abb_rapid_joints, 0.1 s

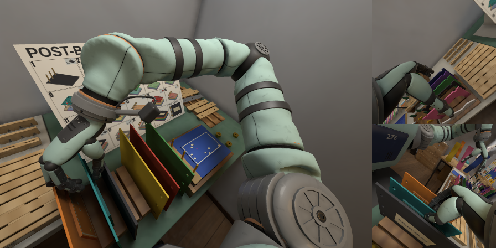R joints 117 71 -79 124 -62 61 145, 372 -42 149, -25 3 -97, -4 100 4, 13, tips 13 26 105, 18 52 106, 3 52 105. L joints 91 105 -31 134 131 -105 92, 430 271 233, 0 0 -100, -100 0 0, 81, tips 13 10 103, 18 -89 104, 3 -90 105. Torso joints 112. Base. Head -44 32. Camera 222 -62 413, 41 -60 -69, -66 -72 22
T_ROB_R: MoveAbsJ [117.4,70.8,-78.6,124.5,-61.7,60.9,144.8], vmax, fine, tool0;
T_ROB_R: g_MoveTo 13.2;
T_ROB_R: Set_thumb [12.7,26.2,105.0];
T_ROB_R: Set_index [18.0,52.1,105.7];
T_ROB_R: Set_middle [3.2,51.9,105.4];
T_ROB_L: MoveAbsJ [91.3,105.3,-31.2,133.8,131.3,-105.0,92.4], vmax, fine, tool0;
T_ROB_L: g_MoveTo 80.6;
T_ROB_L: Set_thumb [12.7,10.3,103.3];
T_ROB_L: Set_index [17.8,-89.0,104.3];
T_ROB_L: Set_middle [3.4,-89.5,105.2];
Set_torso [111.6];
Set_base [0.0,0.0,0.0];
Set_head [-44.2,31.5];

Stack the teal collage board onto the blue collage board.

T_ROB_R: g_MoveTo 5.4;
T_ROB_R: Set_thumb [12.8,33.5,105.0];
T_ROB_R: Set_index [18.0,46.1,105.7];
T_ROB_R: Set_middle [3.2,46.9,105.4];
Set_base [0.0,0.1,0.0];
